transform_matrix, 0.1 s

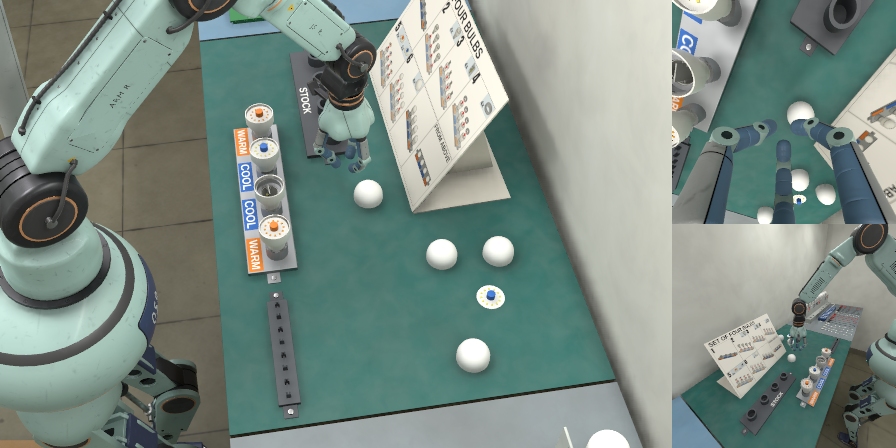R 455 228 114, -1 0 -100, 100 2 -1, 19, tips 0 -18 147, 15 9 146, -15 9 146. Base. Camera 308 -819 1265, 7 62 -78, 99 -14 -2
matrix: -0.024 1.000 -0.007 0.455 1.000 0.024 0.002 0.228 0.002 -0.007 -1.000 0.114; gripper: 0.019; thumb: 0.000 -0.018 0.147; index: 0.015 0.009 0.146; middle: -0.015 0.009 0.146
base: 0.000 0.000 0.000

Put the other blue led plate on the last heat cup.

matrix: -0.024 1.000 -0.002 0.488 1.000 0.024 -0.002 0.188 -0.002 -0.003 -1.000 0.107; index: 0.015 0.008 0.146; middle: -0.016 0.009 0.146
